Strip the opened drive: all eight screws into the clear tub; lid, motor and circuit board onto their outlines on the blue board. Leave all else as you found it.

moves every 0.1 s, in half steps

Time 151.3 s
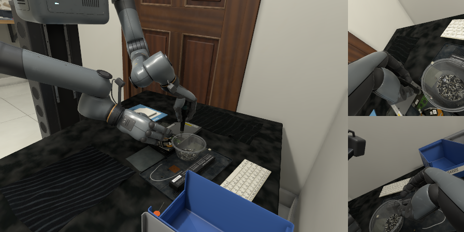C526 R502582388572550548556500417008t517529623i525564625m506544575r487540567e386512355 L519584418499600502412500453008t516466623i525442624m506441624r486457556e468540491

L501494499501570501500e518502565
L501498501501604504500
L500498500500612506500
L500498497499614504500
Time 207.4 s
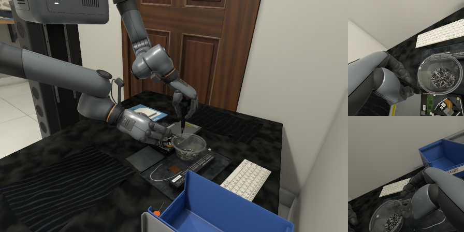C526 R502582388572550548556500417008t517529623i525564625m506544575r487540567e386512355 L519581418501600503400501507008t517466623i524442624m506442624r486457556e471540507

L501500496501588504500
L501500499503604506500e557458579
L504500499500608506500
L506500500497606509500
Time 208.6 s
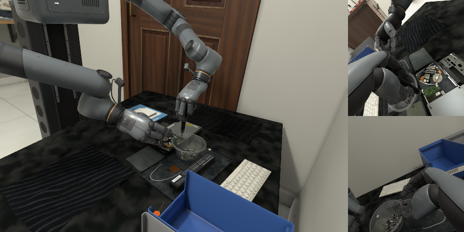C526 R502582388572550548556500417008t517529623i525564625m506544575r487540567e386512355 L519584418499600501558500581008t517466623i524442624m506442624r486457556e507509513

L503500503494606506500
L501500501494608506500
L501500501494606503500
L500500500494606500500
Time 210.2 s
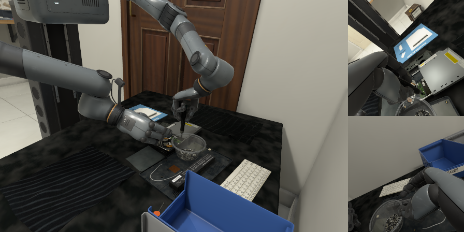C526 R502582388572550548556500417008t517529623i525564625m506544575r487540567e386512355 L520586420497600498582501443008t516466623i524442624m506442624r486457556e504504477

hold
L499496499
L499494499
L500498500
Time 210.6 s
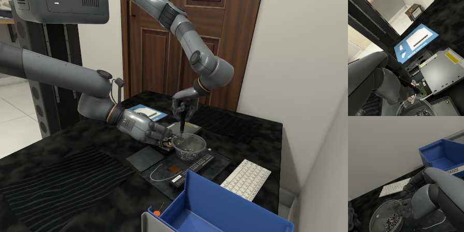C526 R502582388572550548556500417008t517529623i525564625m506544575r487540567e386512355 L519585420497600498582501443008t516466623i524442624m506442624r486457556e505504477

L500504500
hold
hold
hold
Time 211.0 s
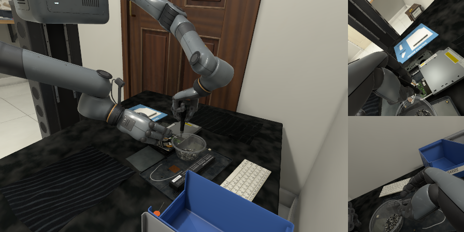C526 R502582388572550548556500417008t517529623i525564625m506544575r487540567e386512355 L519586420497600498582501443008t516466623i524442624m506442624r486457556e504505477

hold
hold
L501496501
L501494501
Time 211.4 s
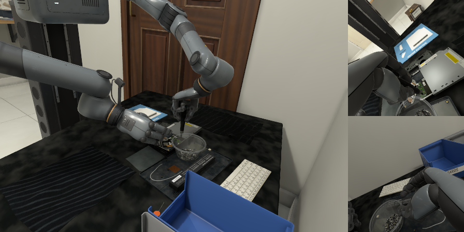C526 R502582388572550548556500417008t517529623i525564625m506544575r487540567e386512355 L519586420497600498582501443008t516466623i524442624m506442624r486457556e504504477

L501498501
L500504500
hold
hold
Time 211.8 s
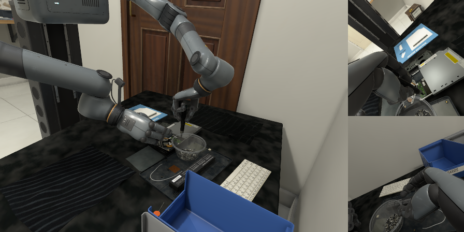C526 R502582388572550548556500417008t517529623i525564625m506544575r487540567e386512355 L520586420497600498582501443008t516466623i524442624m506442624r486457556e504505477

hold
L500502500500482500500
L500504500500460500500
L499502501500442500500
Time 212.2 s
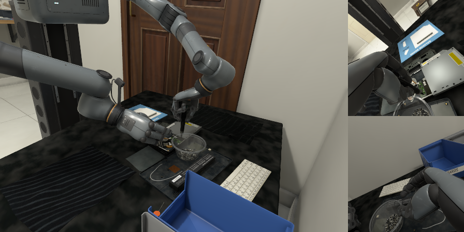C526 R502582388572550548556500417008t517529623i525564625m506544575r487540567e386512355 L519586420497600497590501456008t516467623i524442624m506442624r486457556e505505479

L499502501500428500500
L499502501500422500500e516510575
L497502500500420500500
L497502500500420500500
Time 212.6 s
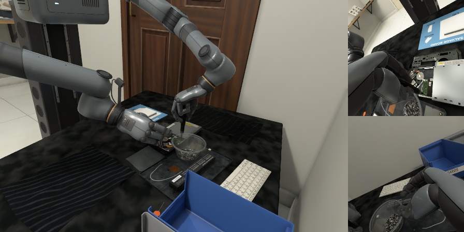C526 R502582388572550548556500417008t517529623i525564625m506544575r487540567e386513355 L519586420500600496599501511008t516467623i524442624m506442624r486457556e508508494

L496502501500420500500
L497500500500422500500
L497500500500420500500
L496500499500422500500
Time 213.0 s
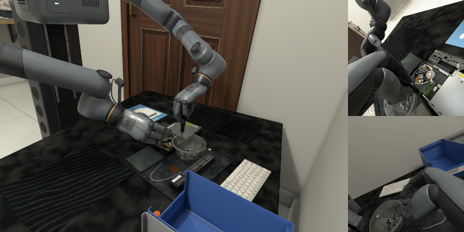C526 R502582388572550548556500417008t517529623i525564625m506544575r487540567e386512355 L518586419502600497576501565008t516467623i524442624m506442624r486457556e506510512

L496500499500424500500
L497500497499426499500
L497500497499430499500
L499500499500434500500
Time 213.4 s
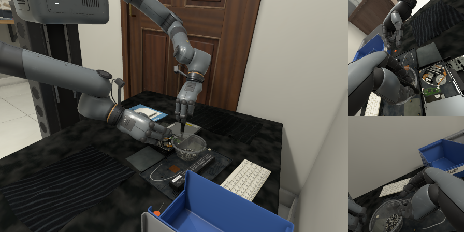C526 R502582388572550548556500417008t517529623i525564625m506544575r487540567e386512355 L518586419503600498531501595008t516467623i524442624m506442624r486457556e502512524

L501500499500434500500
L501500499500432497500
L500500500500426497500
L499500499500424497500
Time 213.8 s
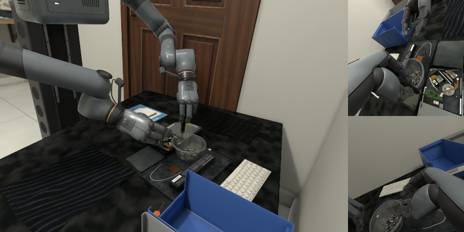C526 R502582388572550548556500417008t517529623i525564625m506544575r487540567e386512355 L518586419503600500487501599008t516467623i524442624m506442624r486457556e492522529

L499500496500422497500
L499500496500420497500
L500502497501418499500
L499502499501418499500
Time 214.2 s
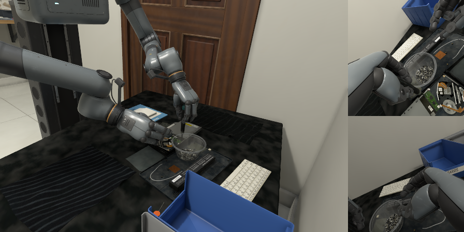C526 R502582388572550548556500417008t517529623i525564625m506544575r487540567e386512355 L518585418503600502429501570008t516467623i524442624m506442624r486457556e476536522

L500500497501420499500
L499500496501422499500t505463482m500518490
L500500497503422497500
L499500499503420497500e485506424
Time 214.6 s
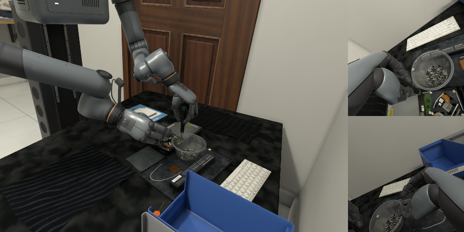C526 R502582388572550548556500417008t517529623i525564625m506544575r487540567e386512355 L519585418501600503402501518008t516467623i524442624m506442624r486457556e465542507

L499498499501422499500e518490433
L501492499501434499500
L501486499501456499500e504494456
L501484501500518500500e510500518
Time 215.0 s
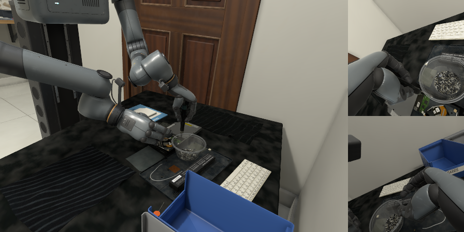C526 R502582388572550548556500417008t517529623i525564625m506544575r487540567e386512355 L519584417500600503404501471008t516467623i524442624m506442624r486457556e467541495

L503482506500572500500e516500575
L501488507500560500500
L499494504500524500500
L499500499
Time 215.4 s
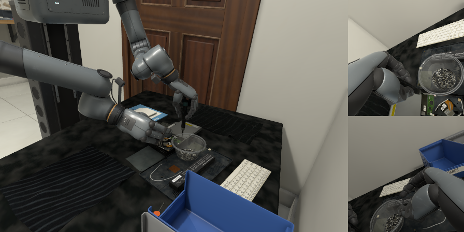C526 R502582388572550548556499417008t517529623i525564625m506544575r487540567e386512355 L519582419502600503400501506008t516467623i524442624m506442624r486457556e469541506

hold
L500498500500502500500
L500488500500512500500
L500480500500526500500
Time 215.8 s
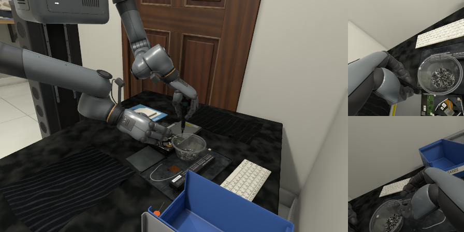C526 R502582388572550548556500417008t517529623i525564625m506544575r487540567e386512355 L519581418502600503400501510008t516467623i524442624m506442624r486457556e470541507

L500468500499556501500
R501500501 L497458500499584501500e546472576
R510502507 L497452497499600501500e564454580
R521508515 L500452489500606503500
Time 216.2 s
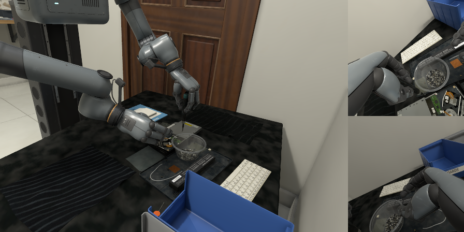C526 R503582388572550548556500417008t517529623i525564625m506544575r487540567e387513355 L519573418503600502420501561008t516467623i524442624m506442624r486457556e479535520

R540518525 L505452469499602501500
R554524536 L508454449499592501500
R560524542 L511456435499582501500
R560524542 L512464433499570501500
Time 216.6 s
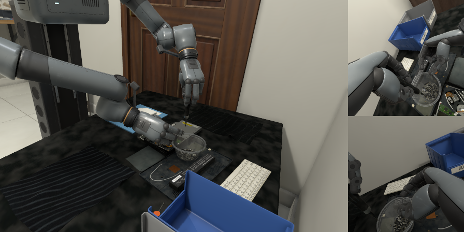C526 R512586394572550548556500417008t517529623i525564625m506544575r487540567e397518361 L520565410504600501472501596008t516467623i524442624m506442624r486457556e496521520

R544518532 L508482449499550501500
R528510520 L505500469499532501500
R513504510 L503516486
L500522494499504501500
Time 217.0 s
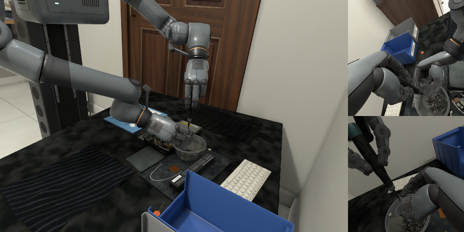C526 R521590400572550548556500417008t517529623i525564625m506544575r487540567e404521367 L521563401504600499505501600008t516467623i524442624m506442624r486457556e502516512

L499522499
R499500499 L500514500
hold
hold
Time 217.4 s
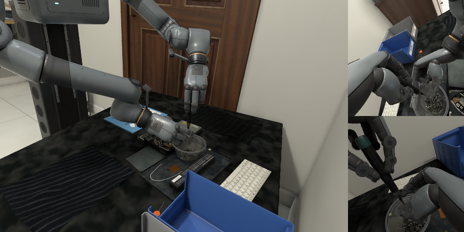C526 R521590400572550548556500417008t517529623i525564625m506544575r487540567e404521367 L521567400503600499505501600008t516467623i524442624m506442624r486457556e501518512

L500500500
hold
Rt500502500i500496500
Rt500504500i499494500
R500500500t500504500i499494500
Rt500504500i499494500
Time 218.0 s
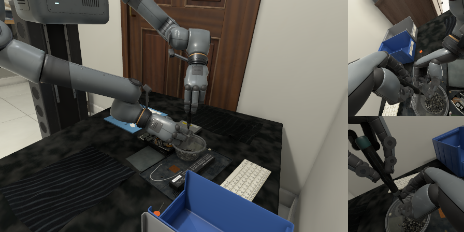C526 R521590400572550548556500417003t517532623i525559625m506544575r487540567e404521367 L521567400503600499505501600008t516467623i524442624m506442624r486457556e501518512

Rt500504500i499494500
Rt500504500i499493499
Rt500504500
Ri500499499 Lt506463482
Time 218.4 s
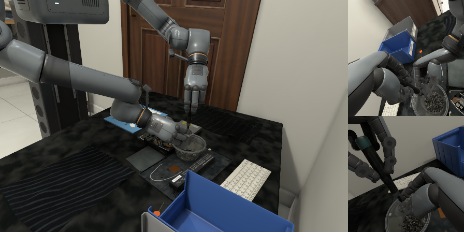C526 R521590400572550548556500417000t517536624i524553625m506544575r487540567e404521367 L521567400503600499505501600008t516467623i524442624m506442624r486457556e501518512

Ri500496499m500500499r500500499 L500498500
Rm500500498r500500498
Rt501501499i500494498m500500497r500500497
Ri500495498
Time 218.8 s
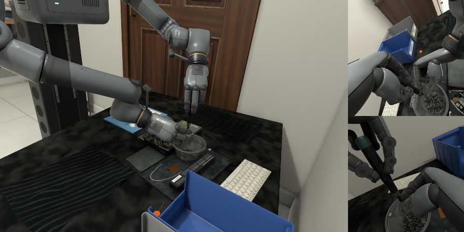C526 R521590400572550548556500417000t517536624i524553626m506544573r487540565e404521367 L521567401503600499505501600008t516467623i524442624m506442624r486457556e501518512

hold
hold
hold
hold
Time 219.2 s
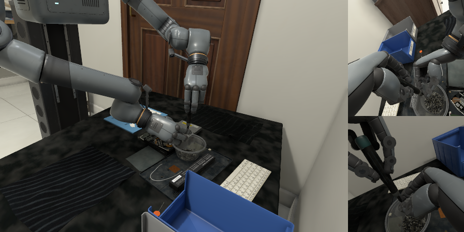C526 R521590400572550548556500417000t517536623i524553625m506544572r487540564e404521367 L521567401503600499505501600008t516467623i524442624m506442624r486457556e501518512

hold
L500494500
L500490500
L500484500
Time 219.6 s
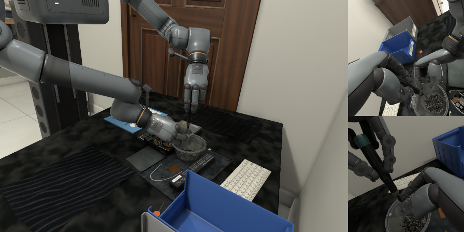C526 R521590400572550548556500417000t517536623i524553625m506544572r487540564e404521367 L521566401503600499505501600008t516467623i524442624m506442624r486457556e501517512

L500478500
L500470500
Rm500500499 L499468499
L499480499
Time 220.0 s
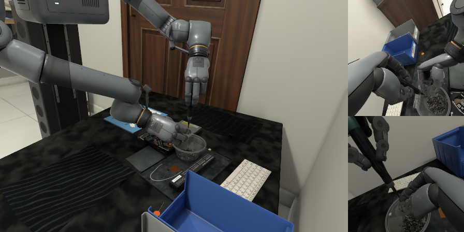C526 R521590400572550548556500417000t517537623i524550624m506544571r487540564e404521367 L521560400503600499505501600008t516467623i524442624m506442624r486457556e503516512

L500492500
hold
hold
hold
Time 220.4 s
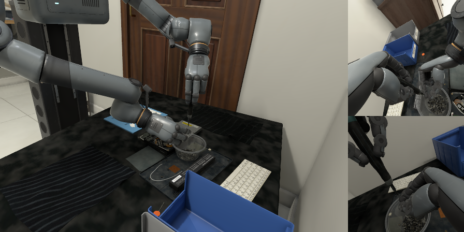C526 R521590400572550548556500417000t517537623i524550624m506544571r487540564e404521367 L521559400503600499505501600008t516467623i524442624m506442624r486457556e503515512

hold
hold
hold
hold
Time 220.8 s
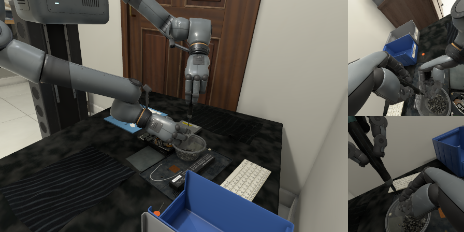C526 R521590400572550548556500417000t517537623i524550624m506544571r487540564e404521367 L521559400503600499505501600008t516467623i524442624m506442624r486457556e503515512

hold
hold
hold
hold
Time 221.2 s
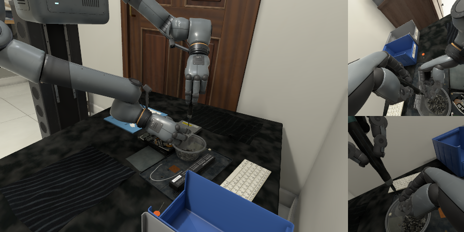C526 R521590400572550548556500417000t517537623i524550624m506544571r487540564e404521367 L521559400503600499505501600008t516467623i524442624m506442624r486457556e503515512

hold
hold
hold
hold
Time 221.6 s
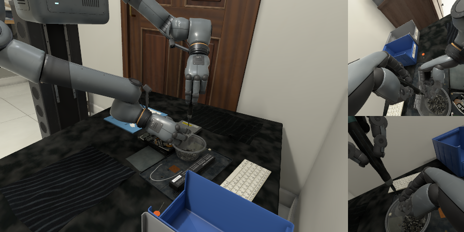C526 R521590400572550548556500417000t517537623i524550624m506544571r487540564e404521367 L521559400503600499505501600008t516467623i524442624m506442624r486457556e503515512

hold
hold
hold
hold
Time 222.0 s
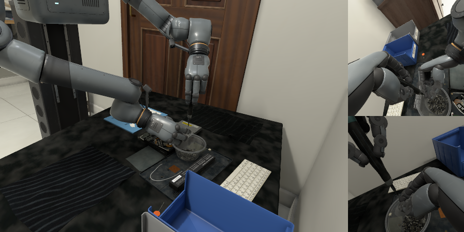C526 R521590400572550548556500417000t517537623i524550624m506544571r487540564e404521367 L521559400503600499505501600008t516467623i524442624m506442624r486457556e503515512

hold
Ri500499500 L497500511
Rt499499500i500503500m500500501 L497500525
Rt500495500i501509501m500500503r500500502 L496498544
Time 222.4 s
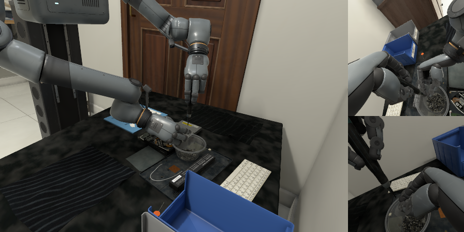C526 R521590400572550548556500417000t517537623i524550624m506544571r487540564e404521367 L521559402503600499505501600008t516467623i524442624m506442624r486457556e502515515

R497498500t499493501i501513501m500500504r500500503 L493500561
R486494492 L491502569
R473488482t500496500 L491506575
R453480468 L491518578
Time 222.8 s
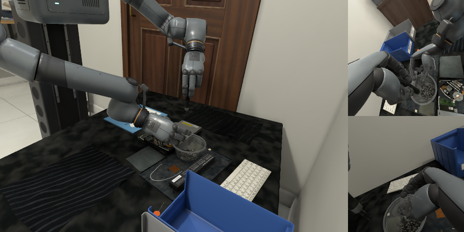C526 R518589398572550548556500417007t517530624i525563625m506544575r487540566e401520365 L519560418503600498505502600008t516467623i524442624m506442624r486457556e499513530

R440474458 L491528578
R446478464 L489538579
R464484476 L491546584
R483492489 L494548583
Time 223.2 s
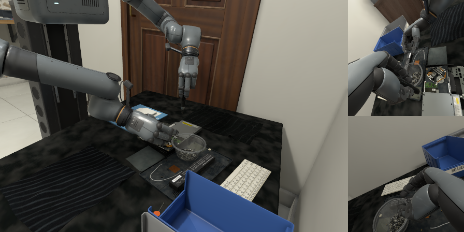C526 R507584391572550548556500417008t517529623i525563625m506544575r487540566e390515357 L517568435503600498505502600008t516467623i524442624m506442624r486457556e493509545

L492548585501500499500
L491546581
L489548579
L495544565
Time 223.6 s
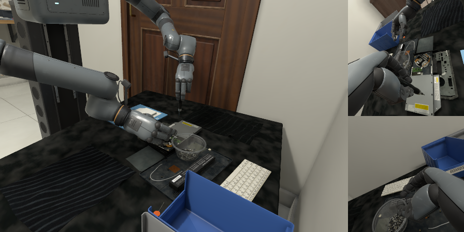C526 R506584391572550548556500417008t517529623i525563625m506544575r487540566e390515357 L516577451504600498505501600008t516467623i524442624m506442624r486457556e486503557

L496536547
L499524524
L499514507
L499508501
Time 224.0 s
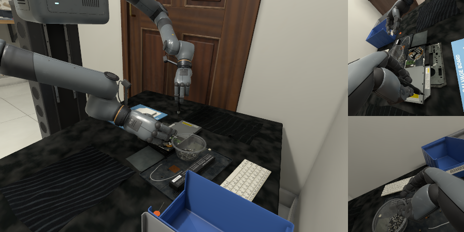C526 R506584391572550548556500417008t517529623i525563625m506544575r487540566e390515357 L515584460504600498505501600008t516467623i524442624m506442624r486457556e483501560

L500502500
hold
hold
L500498500500518500500
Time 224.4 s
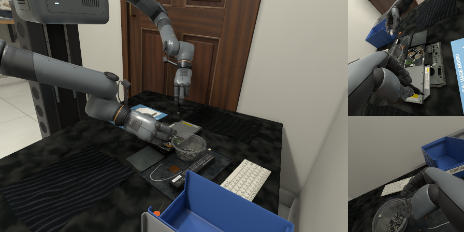C526 R506584391572550548556500417008t517529623i525563625m506544575r487540566e390515357 L515585460504600499505501600008t516467623i524442624m506442624r486457556e484501559

L501498499500540500500
L504498499501564501500
L500496497501584501500
L500494500499598501500
